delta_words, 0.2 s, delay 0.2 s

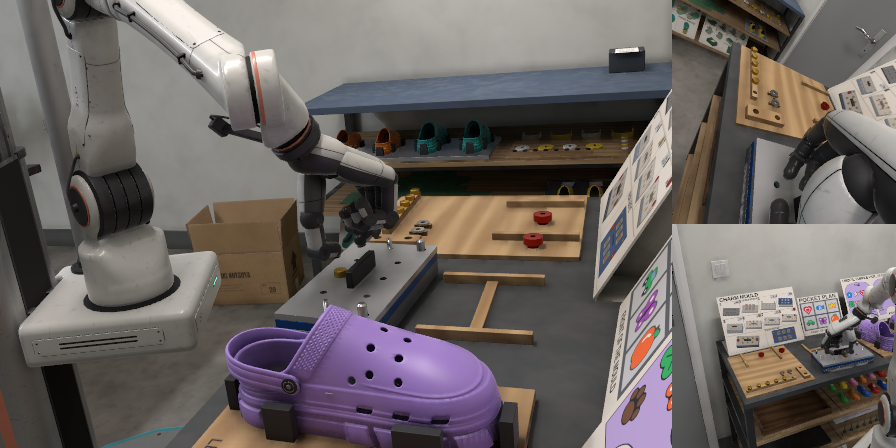R -22 364 959, 1 100 1, 75 -1 66, 14, tips 24 42 155, 24 93 156, 9 61 105, -14 57 93, -30 56 84. Base. Camera 1224, -4 31 95, 99 11 0

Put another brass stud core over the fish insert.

R right 29 up 2 away 96 cw 24 close 1t500500499i500499500m500500500r500499501l500500500 B500500500
